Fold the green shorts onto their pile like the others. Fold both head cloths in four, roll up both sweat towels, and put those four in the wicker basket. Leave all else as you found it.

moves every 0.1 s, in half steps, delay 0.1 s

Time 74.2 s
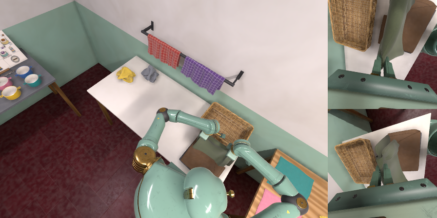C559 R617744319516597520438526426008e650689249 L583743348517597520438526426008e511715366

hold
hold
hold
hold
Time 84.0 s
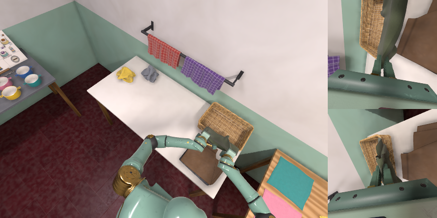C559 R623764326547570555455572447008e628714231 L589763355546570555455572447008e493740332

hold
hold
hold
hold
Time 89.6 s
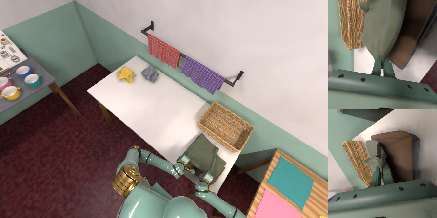C559 R595800297549564559459577451008e619742218 L561799326550564559459577451008e465759318

R488524487501500498500 L488524487504500497500
R490526488502500496500 L489524490
R493522492504500497500 L492522489501500498500
R495518493 L493518492
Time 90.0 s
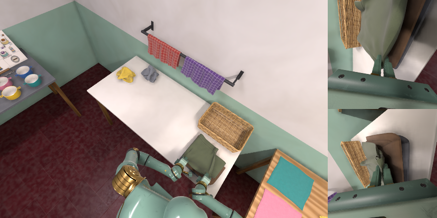C559 R593806294550562560460578452008e617745217 L559805323550562560460578453008e464761316

R496512494 L496512494501500498500
R497506496 L497506496
R499504497
L498502499
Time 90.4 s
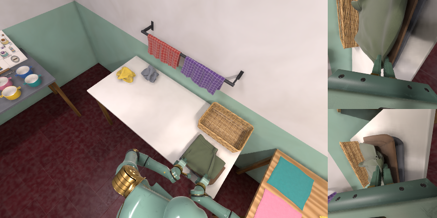C559 R592808293550562561460579453008e616746217 L558807322551561560461579453008e463761315

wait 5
R498500499
hold
hold
hold
R497504496 L496502496
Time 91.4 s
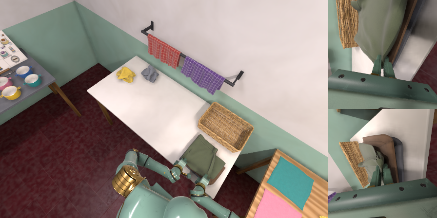C559 R592808293550562560460579453008e616746217 L558807322551561560461579453008e463761315

R495506493500500500510 L493506492500500500510
hold
R496498498501500498510 L496500498500500500510
R498496499 L498498499
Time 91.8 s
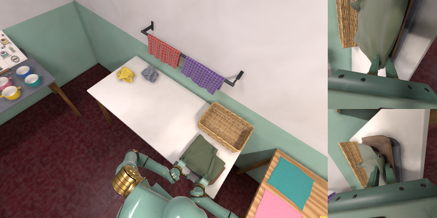C559 R592809292551561561461579453028e615747217 L557808321551561560461579453028e463761315

R496496498500500500504e503496504 L499494497500500500504
R493494492 L493492492e499498502
R486494484 L488492485
R480490477 L482488478
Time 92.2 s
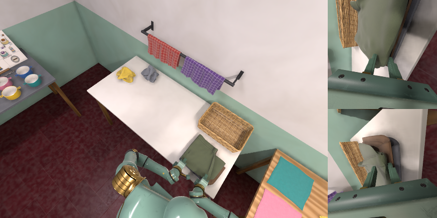C559 R590808290551561561461579453032e615747216 L556807319551561560461579453032e462761315

R477486470 L476486472
R475480469496500503500 L473480469496500503500
R474474471495500506503 L477472470495500506503
R479462476491500509500e507498490 L480460477491500509500
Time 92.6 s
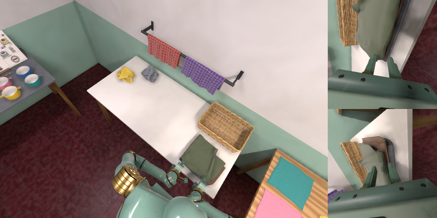C559 R585804285550563560460578451032e615749213 L551803313550563559459578452032e458762313

R485452481488500510500e509492496 L485454481488498510500
R495464493492502507500 L493468492490498506500
R503484499497506505500 L499482502493496501500
R508488502498510508500 L499486511491492500500
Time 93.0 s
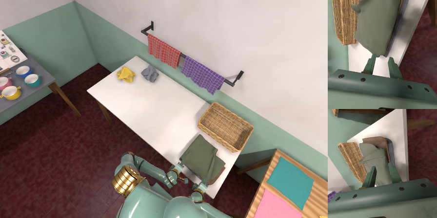C559 R583796282546570554453571448035e617748211 L548795311546570554456571445035e457763311

R512482504498514513503 L498482517488488501503
R516476504498518517500 L496478521484484501500e506500501
R518470505499522520500 L496472525479482501503
R518468505498524521500 L497470528479482501500
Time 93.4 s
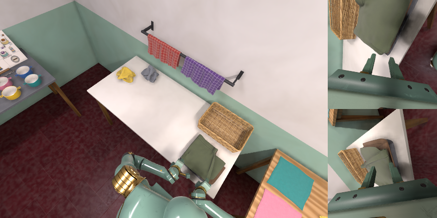C559 R586791282544576547438564454038e617747210 L548790315540577550463563432039e458763311

R521468504497524523503 L495470527479480501500
R521468504497524523500 L495468527478480500500
R520468505497526523500e512486506 L497468528478480500503
R520468505497526523500 L496468529477480502500
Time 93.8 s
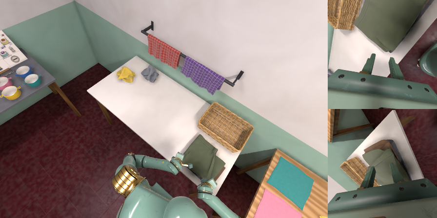C559 R590785283538584539422552464041e619746209 L547785321534584542472552419042e460764309

R520468505497524523503 L496468529477480502500
R520468505498524521500 L497468528479478501500
R518466505498524521500 L498468526479478501504
R518466505497524523500 L498468526477480502500e539494511
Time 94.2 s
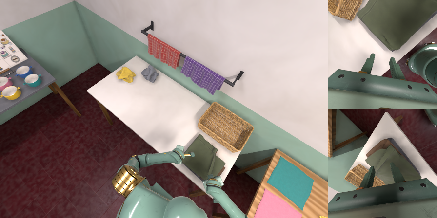C559 R595777285528591530408534482044e622741211 L546777328527592530488534407046e470766306

R519468507497526523503 L497468528477480502500e524476546
R519468507497526523500 L497468528479480501500e507458571
R517466506497524523500 L497468528479480501503e494446582
R518466505499522524500 L496468525477480502500e489438580
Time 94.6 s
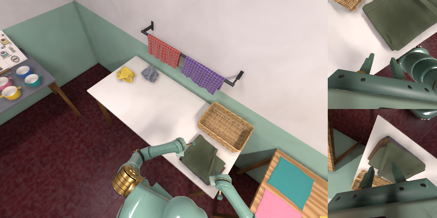C559 R599771286518595524402519498047e625737213 L546771333523595519500520402049e473761315

R518468505498522521503 L495468522478480500500e487438570
R513472505498520517500 L496472521480484499500e485446555
R509478505499516515500 L496478516484488501500e487456543
R507484504499510511500 L497484510488492501500e492468529
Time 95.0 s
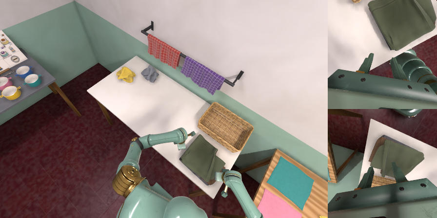C559 R602764287506598521401502515050e628731213 L545764339520598506515503401049e470746332

R504492500499506506500 L500492504494494499500e494480517
R503496499 L499496502
hold
R500498500
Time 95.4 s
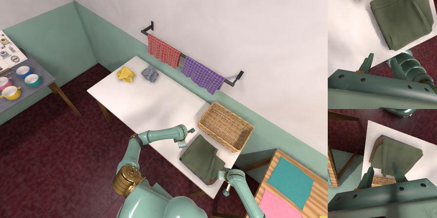C559 R603763287503598521402500518050e629730213 L545763339521598504517501402049e469743334

hold
hold
hold
L500500500
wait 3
B500497500
B501492500
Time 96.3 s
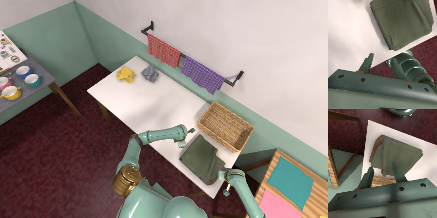C559 R603763288503598521402500517050e629730213 L545763340521598504517501402049e469744334

B502486501
B502480501
B502475501
B503470501
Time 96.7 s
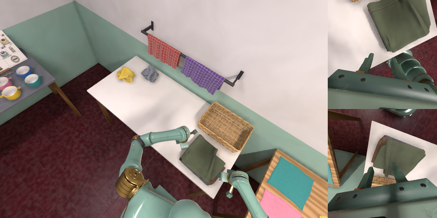C559 R609763284503598521401500517050e636730208 L551763336521598504517501402049e476744329

B504465501
B504460501
B505456502
B505452502
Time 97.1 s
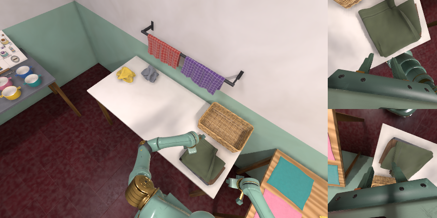C559 R622763275503598521401500517050e651730199 L564763327521598504518501402049e490744319

B505448502
B506444502
B507441502
B507440502
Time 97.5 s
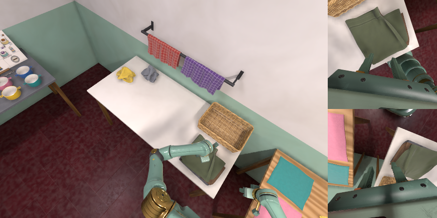C559 R639763264503598521401500516050e666730190 L580763315521598504518501402049e505744309

B507438503
B507437503
B507436502
B507435502
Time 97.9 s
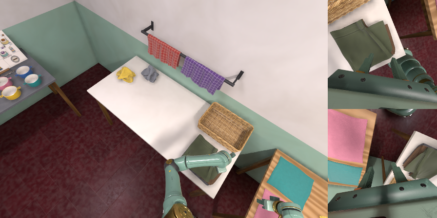C559 R665763248503598521401500515050e695730172 L605763299521598505519501402049e533744290

B507436502
B507437502
B506438503
B506441503
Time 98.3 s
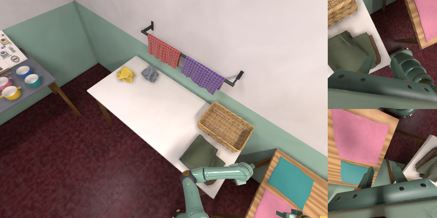C559 R686763235503598521401500515050e713730161 L626763285521598505520501402049e551744278

B506443502
B506445502
B506449502
B505453501
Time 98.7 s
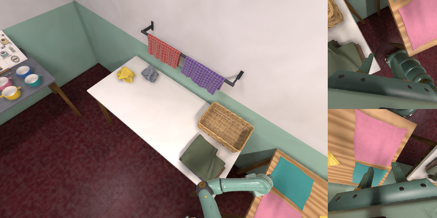C559 R707763222503598521401500514050e735730148 L647763272521598505521501402049e572744264

B504457501
B504461502
B504466502
B503471501
